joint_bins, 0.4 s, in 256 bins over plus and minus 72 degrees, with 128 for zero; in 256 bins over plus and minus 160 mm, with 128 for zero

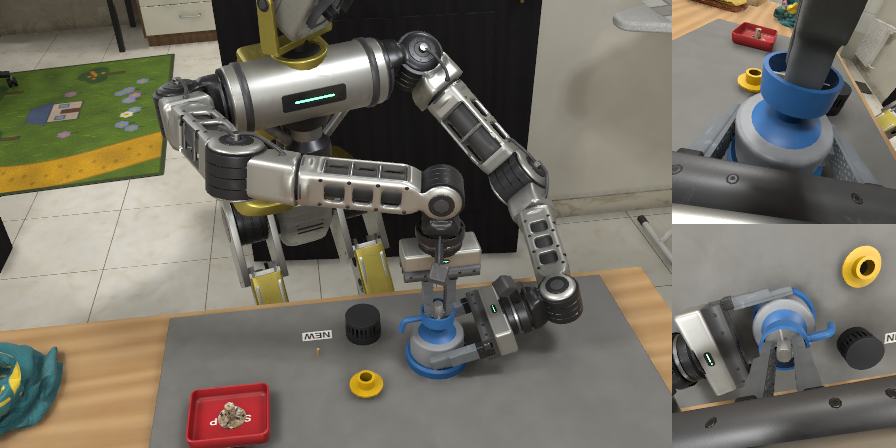R joints 97 -2 -100 63 -79 84 -101, 488 56 120, 0 0 -100, -25 -97 0, 19. L joints 48 24 -49 58 122 -83 87, 483 50 48, -26 -92 -29, -96 27 0, 84. Torso joints 329. Base. Camera 1223 -329 866, -78 25 -58, 34 94 -6

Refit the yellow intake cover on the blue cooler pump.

136 137 129 135 133 133 126 44 128 128 128 128 128 128 128 172 129 128 128 128
